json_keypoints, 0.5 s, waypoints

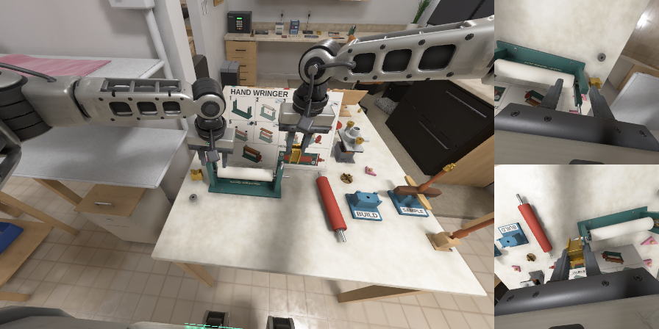R 461 -100 230, 0 0 -100, 2 100 0, 25. L 451 127 174, 10 11 -99, -3 99 11, 50. Base. Head 4 48. Camera 119 6 541, 67 5 -74, 7 -100 0
{"right": {"points": [461.5, -99.9, 350.3, 460.8, -122.1, 230.3, 461.8, -77.6, 230.3]}, "left": {"points": [439.6, 114.1, 292.5, 450.3, 162.0, 177.5, 452.1, 92.2, 170.0]}, "base": [0.0, 0.0, 0.000], "head": [0.071, 0.837]}

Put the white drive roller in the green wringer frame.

{"right": {"points": [488.4, -76.9, 339.4, 488.6, -93.7, 219.3, 489.4, -59.5, 219.4]}, "left": {"points": [462.4, 178.1, 291.7, 506.7, 213.9, 180.4, 459.3, 163.8, 167.5]}, "base": [-0.2, 0.0, 0.000], "head": [0.078, 0.831]}
